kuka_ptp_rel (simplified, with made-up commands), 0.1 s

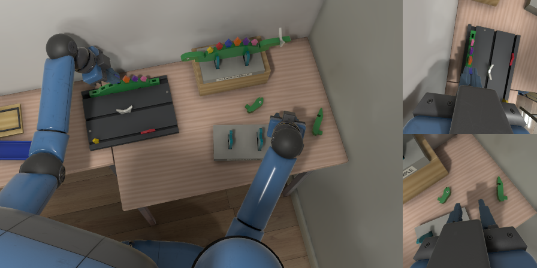R joints 23 3 106 6 -73 -14, 544 -389 102, 57 -13 -81, -17 -98 4, 40. L joints 0 33 66 25 -93 -72, 650 117 107, 9 -42 -90, -97 -25 3, 6. Torso joints 711. Base. Camera 79 -159 1336, 32 1 -95, 5 -100 1

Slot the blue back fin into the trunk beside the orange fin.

R: PTP_REL {A1 1.70, A2 2.97, A3 -3.68, A4 -1.29, A5 -1.62, A6 0.17}
L: PTP_REL {A1 0.07, A2 0.06, A3 -0.19, A4 0.02, A5 0.09, A6 -0.11}
L: GRIP(0.0)
